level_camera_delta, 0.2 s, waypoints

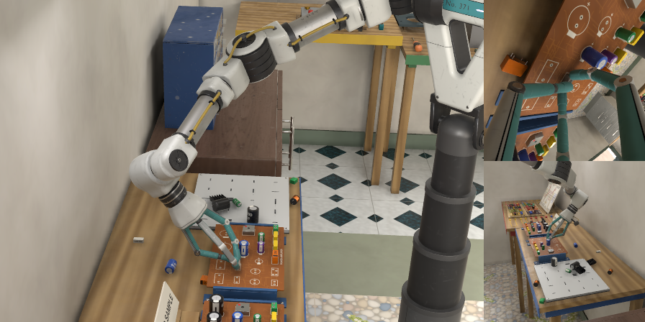R 4 993 1438, 62 78 -4, 78 -63 -3, 16, tips 0 8 193, 17 5 199, -16 5 199. Base. Camera 1033, 1 45 89, 100 -2 0

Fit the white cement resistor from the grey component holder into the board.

R500509501500500501485t500476509i487500496m513500496 B500500500
